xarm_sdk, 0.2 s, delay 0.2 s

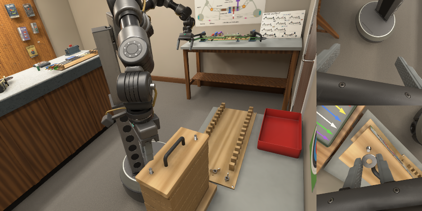R -103 -840 386, -4 0 -100, -9 100 0, 28. L 501 217 345, -44 -30 -85, -57 82 0, 110. Base. Camera -152 -1273 785, 20 84 -50, 94 -31 -14
right.set_servo_cartesian([-103.0, -840.5, 385.5, -180.0, -2.4, -175.0])
right.set_gripper_position(219)
left.set_servo_cartesian([500.7, 216.6, 344.7, -180.0, -32.2, -145.5])
left.set_gripper_position(850)
base.move(0.0, 0.0, 0.0)

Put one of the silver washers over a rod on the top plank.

right.set_servo_cartesian([-104.6, -842.5, 352.6, -180.0, -2.4, -175.0])
right.set_gripper_position(2)
left.set_servo_cartesian([500.7, 216.4, 344.8, -180.0, -32.2, -145.5])
base.move(-0.2, 0.0, 0.0)
